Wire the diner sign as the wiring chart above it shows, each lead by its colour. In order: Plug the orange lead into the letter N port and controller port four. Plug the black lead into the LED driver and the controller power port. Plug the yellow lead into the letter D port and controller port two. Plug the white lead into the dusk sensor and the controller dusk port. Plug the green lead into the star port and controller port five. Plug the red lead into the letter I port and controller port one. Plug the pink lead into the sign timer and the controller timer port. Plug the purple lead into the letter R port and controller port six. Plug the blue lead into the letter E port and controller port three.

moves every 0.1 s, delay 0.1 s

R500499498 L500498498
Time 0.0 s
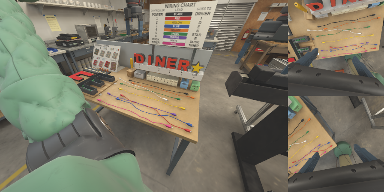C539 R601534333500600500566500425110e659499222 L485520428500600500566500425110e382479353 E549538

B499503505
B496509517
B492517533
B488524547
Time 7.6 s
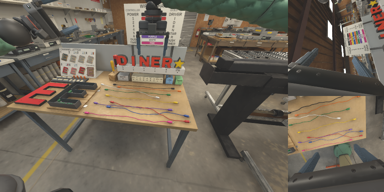C539 R509534373500600500599500486110e625499327 L425500388581476554483578561110e307549262 E508538

L557550468519521528500e506517532
Re496501504 L554553465520521529500e507514534
Re496502503 L548555466519521529500e508511533
L546562463522523532500e510510538
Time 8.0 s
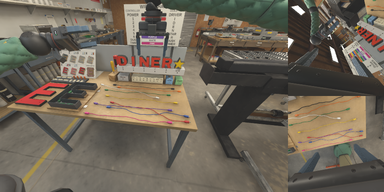C539 R509535373500600500599500486110e625499327 L445520376596498526478552583110e309554272 E508538

L544571462524525536500e511507541
L532566470521523533500e511503538
L519559477518520529500e511501533
Re496503503 L512556480517519529500e512499531
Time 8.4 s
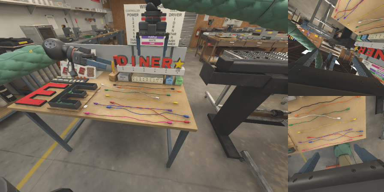C539 R509535373500600500599500486110e625499327 L459550363591540500494514599110e313556286 E508538

L505553484517518530500e512498532
Re496503503 L499548489516517529500e513495530
L494546494516517529500e513494529
L489539499515515528500e514491527
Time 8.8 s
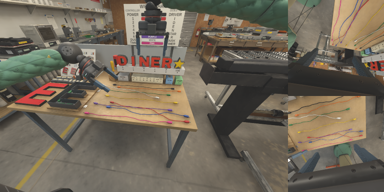C539 R509534373500600500599500486110e625498327 L459571358566575494519492598110e318553297 E508538

L486534502515514528500e514489526
L484527504514513527500e514490525
L482521507513511527500e513489524
Re497506506 L480515509513510526500e513489522
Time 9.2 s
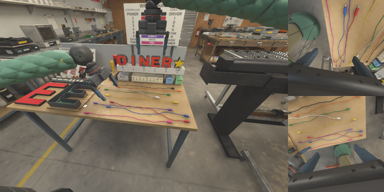C539 R508534373500600500599500486110e625498327 L452584361531595502542485589110e323548306 E508538

L480510510513509524500e513489519
L481505511511508523500e511490518
L482501511511507522500e513489518
L484497511510506521500e512487517
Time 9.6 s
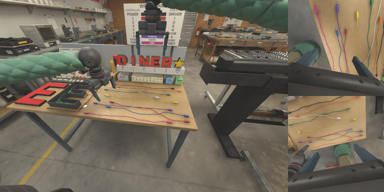C539 R508534373500600500599500486110e624499327 L443588366499599517558487580110e327543312 E508538

L484494510510505519500e512487514
L486492509509504517500e510489512
L487491508508503516500e510491512
L489489507508502515500e510492512
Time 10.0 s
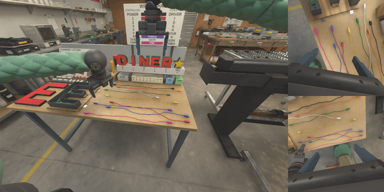C539 R508534373500600500599500486110e624499327 L436585371475592531566493575110e330537316 E508538

L491489506507502513500e509492510
L492489505506501512500e507493509
L493489504505501510500e507495508
L495490503505501508500e506495506
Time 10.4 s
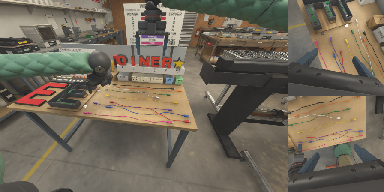C539 R508534373500600500599500486110e624499327 L432581374460583539568498573110e333534319 E508538

L496491502504501507500e505494505
L497493501503500506500
L498494500502500504500
L500496500
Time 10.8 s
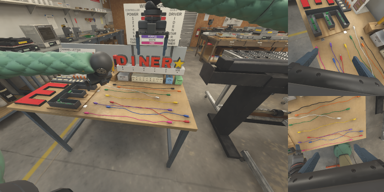C539 R508534373500600500599500486110e624499327 L430578375454577544569500573110e334531320 E508538

L500497499501500501500
L501498499
hold
hold
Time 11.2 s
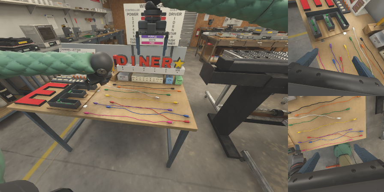C539 R508534373500600500599500486110e624499327 L430578375453577544569500573110e334531320 E508538

hold
hold
L501498498
L501497497
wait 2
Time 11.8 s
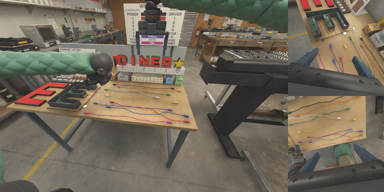C539 R508534373500600500599500486110e624499327 L430578374453577544569500573110e334531320 E508538

R502499499500501500496 L501498499500500500496
R507504503501503499500 L502499504500499500500e505497505
R513509508503507497487 L503501511500497500487e509492509
R522517515504512495500 L504503519500495500500e514484512
R529523521505517493489 L505503526500493500489e519476515
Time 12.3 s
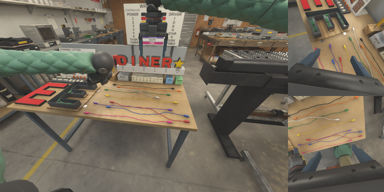C539 R512537376503600502598497478097e627499326 L431579378452577543567500575097e337527322 E508538

R535528525506520492500 L506504531500491500500e524472518
R537529526508522491489 L506505534500491500489e526478521
R538531527508523490500 L505505534500491500500e525491523
R538531527508522490488 L505505535501490500488e523499524
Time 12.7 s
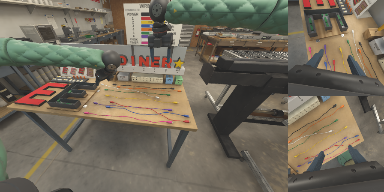C539 R527550387518598508585489449075e629500324 L433582392447577536556501583075e346518330 E508538

R538531527508522491500 L505506535501490500500e525502525
R539530527508523491489 L506505535500491500489e526503525
R539531526508523490500 L506506535500491500500e527504525
R539532526507523490489 L506506535501491500489
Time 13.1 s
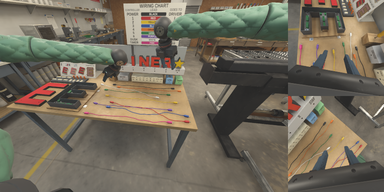C539 R543564399534594510562486422052e630502325 L435585408442577527543501590052e356518339 E508538

R539534526508523490500 L506508535501490500500
R539535526508523490490 L507510536500490500490
R538536525508523490500 L506513535500491500500
R538539525508523490492 L506515535501491500492
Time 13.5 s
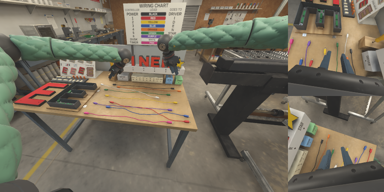C539 R559579411550586505529488405031e628508329 L437589424439577518529501596031e367521348 E508538

R535542523507521491500 L506519532501491500500
R533544522507519492500e483530521 L506524530501492500500
R525545517505515494500e484529519 L504532523501494500500e529519520
R518544511504511495500 L503537516500496500500
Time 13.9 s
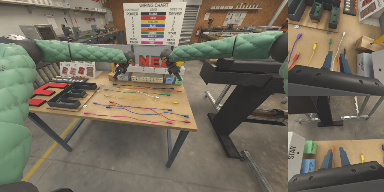C539 R574598421561579496498496400023e623518335 L439599437437577510517500599023e377527355 E508538

R512538506503507497500 L502535509500498500500
R508532504502504498497 L502530505501499500497
R505522502501502499500 L502522503501499500500
R503514501501502499500 L502513502
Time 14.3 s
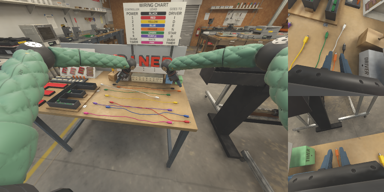C539 R578614424564577492488499401023e621526338 L439614441436577508513500599020e382533358 E508538

R503505500501501500500 L501505500
hold
hold
hold
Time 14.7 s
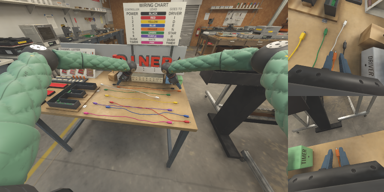C539 R579617424564577492487500401020e621527338 L440617442436577508513500599020e382534359 E508538

hold
hold
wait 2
R500497498
hold
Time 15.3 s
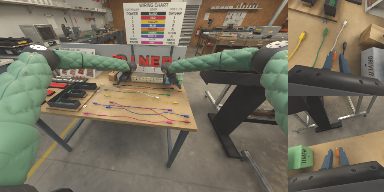C539 R579617425564577492487500401020e621527338 L440617442436577508513500599020e382534359 E508538

R501498498
hold
hold
R500505499 L500505499
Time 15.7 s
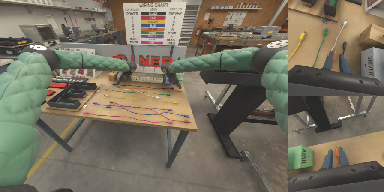C539 R579616424564577492487500401020e621527338 L440617442436577508513500599020e382534359 E508538

R500512499500501500500 L500511499
R500516500 L500514499
R500515500 L501513499
R501512499 L501511498
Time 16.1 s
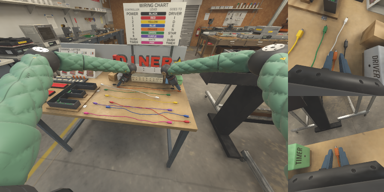C539 R579623425564577491486500401020e620531339 L439623442436577508513500599020e383537360 E508538

R501508498 L501507498
R501503498
L500499499
hold
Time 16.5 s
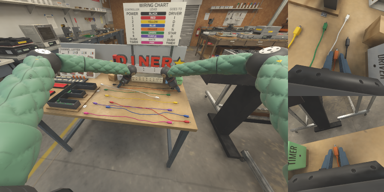C539 R579625424564577491486500401020e620532340 L439625442436577508513500599020e383538360 E508538

R500499499500500500480 L501498499500500500480
hold
hold
hold
